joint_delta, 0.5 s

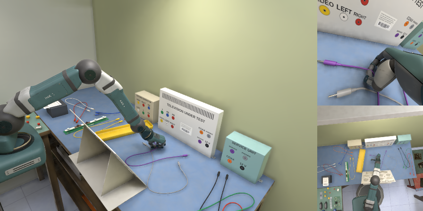R joints 20 56 94 -10 24, 671 -194 -3, 16 20 -97, 78 -63 0, 0, tips 18 39 106, 19 53 108, 6 45 62. Torso joints 623. Base. Camera -24 -836 720, 66 62 -43, 70 -71 5

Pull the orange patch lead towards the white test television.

R500500500500500511t499489501i498514499m500498509 B500500500
